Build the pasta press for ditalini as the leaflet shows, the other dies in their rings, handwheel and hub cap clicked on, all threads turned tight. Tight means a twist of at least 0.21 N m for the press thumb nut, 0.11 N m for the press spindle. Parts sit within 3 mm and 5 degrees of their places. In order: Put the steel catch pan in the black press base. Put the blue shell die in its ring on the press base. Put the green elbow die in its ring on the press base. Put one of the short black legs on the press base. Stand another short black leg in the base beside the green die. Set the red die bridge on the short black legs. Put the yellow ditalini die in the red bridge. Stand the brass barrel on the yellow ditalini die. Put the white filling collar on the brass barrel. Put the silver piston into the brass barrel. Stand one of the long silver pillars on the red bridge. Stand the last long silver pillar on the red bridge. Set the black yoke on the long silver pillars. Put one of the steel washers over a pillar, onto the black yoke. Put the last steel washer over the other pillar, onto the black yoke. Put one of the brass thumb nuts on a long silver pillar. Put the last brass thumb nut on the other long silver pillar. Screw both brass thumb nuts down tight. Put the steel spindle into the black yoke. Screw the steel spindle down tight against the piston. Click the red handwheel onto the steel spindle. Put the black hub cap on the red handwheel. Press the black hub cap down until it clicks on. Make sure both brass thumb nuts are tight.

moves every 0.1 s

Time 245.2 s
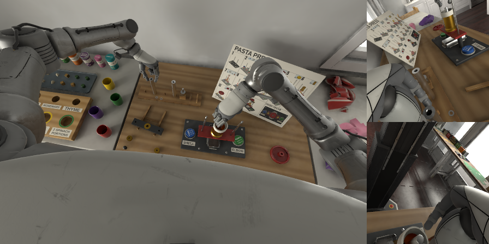C566 R540640313496600500419496441014t515530634i517572636m507547580r489544571e619610271 L457660384497598479401500515011t515469635i516429636m507453580r489456571e399572333 E509566

Lt501495500i500506500
Lt500497500i500506500
Lt501492497i501508497
Lt502481493i503518493m500500497r500500497
Lt503471488i505526488
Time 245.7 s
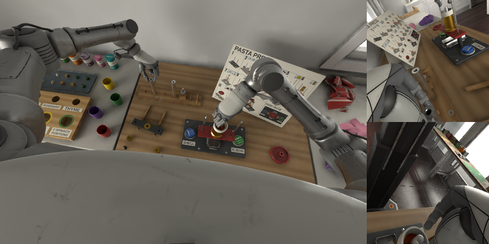C566 R540640313495600500419496441014t515530634i517572636m507547580r489544572e619610271 L457661384497598479401500515007t516466634i517433635m507453579r489456571e399572333 E509566

R501498499500501500500 L500497498t503471489i505526489m500500496r500500497
R504497500500503500500 L500492498t503472489i505527489m500500497r500500497
R509495502500506500500 L500486499t503473489m500500497r500500497
R516492504500511500500 L501476499t503472489i505526489m500500497r500500497e497486503
R522489506500515500500 L502468497t503472489m500500497r500499497e493480502
